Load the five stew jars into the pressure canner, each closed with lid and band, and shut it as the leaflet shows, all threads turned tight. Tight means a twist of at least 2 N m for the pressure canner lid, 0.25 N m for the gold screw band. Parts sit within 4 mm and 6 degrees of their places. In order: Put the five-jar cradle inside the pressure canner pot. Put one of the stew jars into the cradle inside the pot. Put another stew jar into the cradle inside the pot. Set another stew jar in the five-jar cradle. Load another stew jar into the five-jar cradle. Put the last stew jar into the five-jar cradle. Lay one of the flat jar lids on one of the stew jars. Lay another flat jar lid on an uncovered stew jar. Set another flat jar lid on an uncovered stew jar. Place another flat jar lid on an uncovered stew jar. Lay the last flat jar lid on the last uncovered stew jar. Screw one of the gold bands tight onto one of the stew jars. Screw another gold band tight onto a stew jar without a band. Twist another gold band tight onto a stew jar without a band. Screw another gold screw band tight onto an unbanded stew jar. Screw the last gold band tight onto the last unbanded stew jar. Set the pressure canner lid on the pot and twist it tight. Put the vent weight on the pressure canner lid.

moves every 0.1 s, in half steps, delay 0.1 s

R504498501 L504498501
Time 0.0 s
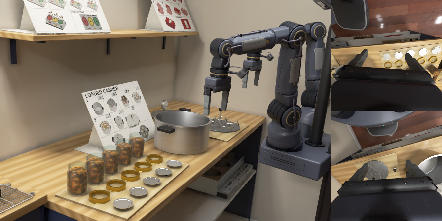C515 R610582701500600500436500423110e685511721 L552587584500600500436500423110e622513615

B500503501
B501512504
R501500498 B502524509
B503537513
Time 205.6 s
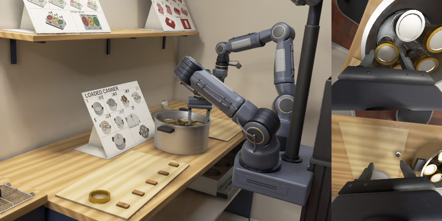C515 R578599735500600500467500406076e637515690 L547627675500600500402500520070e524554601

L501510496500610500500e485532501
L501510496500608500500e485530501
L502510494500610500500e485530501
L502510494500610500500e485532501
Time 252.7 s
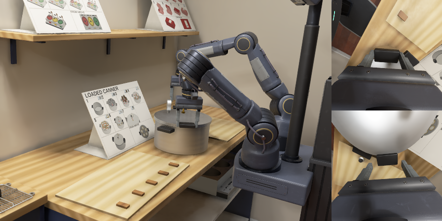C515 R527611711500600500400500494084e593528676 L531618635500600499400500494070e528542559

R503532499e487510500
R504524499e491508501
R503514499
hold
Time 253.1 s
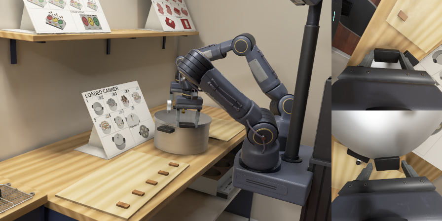C515 R527618711500600500400500494084e591530676 L531618635500600499400500494070e528542559

hold
hold
R502498501499500502472
hold
hold
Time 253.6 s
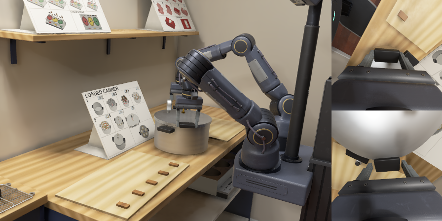C515 R527618711500600500400500494084e591529676 L531618635500600499400500494070e528542559

R503498499
hold
hold
R511498499501504498500 L497498501502502501500
R519500500501510498500 L489500501502508501500
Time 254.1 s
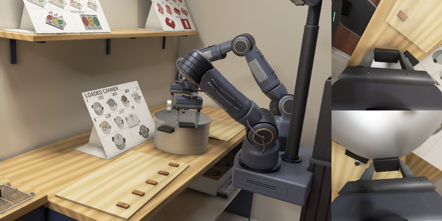C515 R526618711499600500400499494070e591529676 L531618635500600500400500495070e528542559

R528502499500518500500 L479502500502516501500
R539504498500526500500 L468504502502524501500
R546506496500530500500 L463506505502530501500e479530500
R547510492498532499500 L460510506502530501500
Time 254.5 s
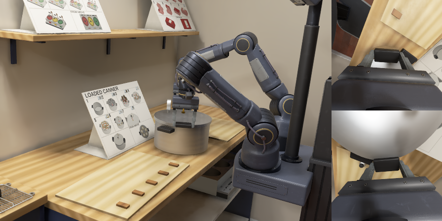C515 R532618711500600500400499509070e595526674 L525618636500600500400500509070e525546559

R547512490498532499500 L461512509502532501500
R546512488498532499500 L461512510502532501500
R547512486498534499500 L462512513500532500500
R548512482498534499500 L461512517500532500500
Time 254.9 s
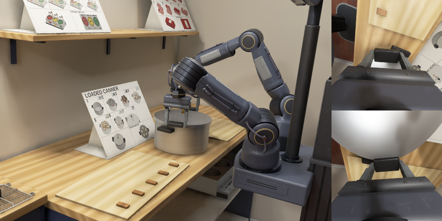C515 R540618709500600501405499531070e600522671 L517618637500600500405500532070e522550561

R544512481498532499500 L465512516500530500500
R540512481498530499500 L469512517500528500500e481530515
R533512481498526499500 L474512515500524500500
R528512484498520499500 L479512514500520500500
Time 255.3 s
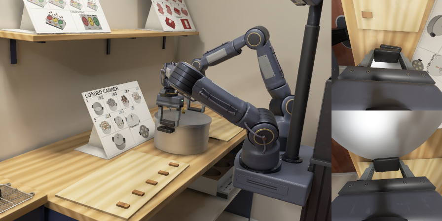C515 R548618705500600501414499552070e604519668 L509618641500600500415500552070e519555564

R521512488498516499500 L486512510500514500500
R515512492
hold
hold
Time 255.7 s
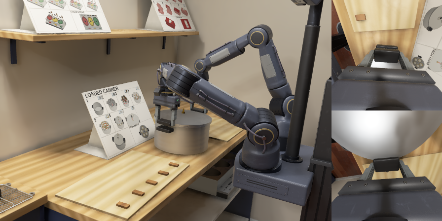C515 R550618704500600501417499556070e606519667 L508618642500600500418500557070e518556565

hold
hold
R508512494498504499514 L497512501502502501514
hold
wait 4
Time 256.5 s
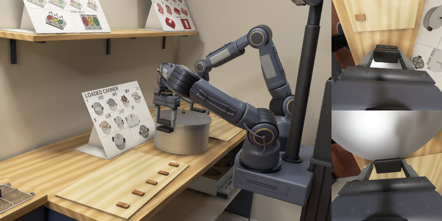C515 R550620704500600500418500557084e605519667 L507620642500600500418500557084e518557565

R504488499 L504488499
R504472499 L504472499
R505450504500492500500 L501452492500494500500
R508428509500480500500 L498428480500484500500
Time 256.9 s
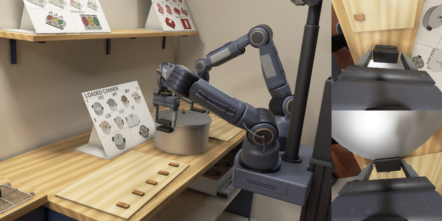C515 R551616704500600500418500557084e609517667 L507616642500600501418500557084e519554564

R512432514500468500500 L493428462500472500500e524466472
R517462518500456500500 L491452444500458500500e524472457
R517488520500448500500 L486476432500448500500e527474448
R517500520500444500500 L487486431500446500500e532474447
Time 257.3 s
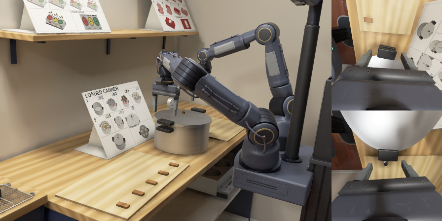C515 R553605707500600500406500534084e616515671 L505605633500600500407500536084e525547555

R519504521500444500500 L487490431500448500500
R519504521500446500500 L487492431498448499500
R517502518500446500500 L489492431498446499500
R517502520500446500500 L486492432500446500500
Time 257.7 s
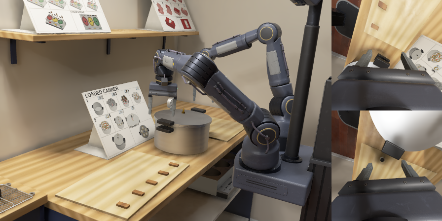C515 R556606711500600500400500494084e619515677 L502603619500600500400500497084e534541545

R519504521500446500500 L487492431500448500500e540478462
R519506521500444500500 L487492431500446500500e541480465
R519518521499446502500 L487490431500446500500e543478472
R521536526499446502500 L487490431500448500500e543478478
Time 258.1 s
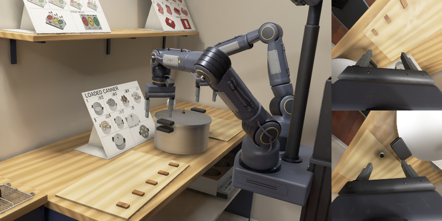C515 R559607716500600500410500456084e621515681 L499601604500600500409500459084e543536538

R521562526500450500500 L487492435500450500500e540478481
R519588521500458500500 L491494444500456500500e532482487
R513600513500468500500 L491494455500464500500
R505594504500478500500 L494494467500476500500
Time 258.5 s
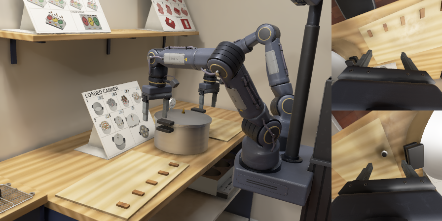C515 R563622720500600499430499428084e615519687 L496600592500600501428500431084e551531535

R501576498500486500500 L497496476498484499500
R502554501500492500500 L501498485498490499500
R503534503 L502498492500494500500
R505522504502498501500
